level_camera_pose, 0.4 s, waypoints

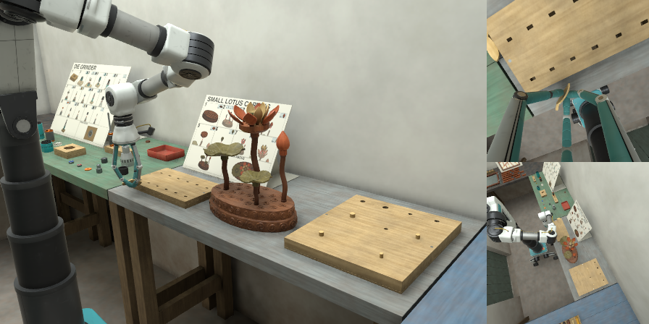R -384 502 1358, 1 100 3, -16 3 -99, 4, tips 0 -16 198, 3 -1 200, -5 0 199. Base. Camera 543, -1 31 95, 100 4 0
R404626590501600503484503401004t500500500i500500500m500500500 B500500500

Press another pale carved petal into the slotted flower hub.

R406624592491600500464496407008t500505499i487495495m512496496
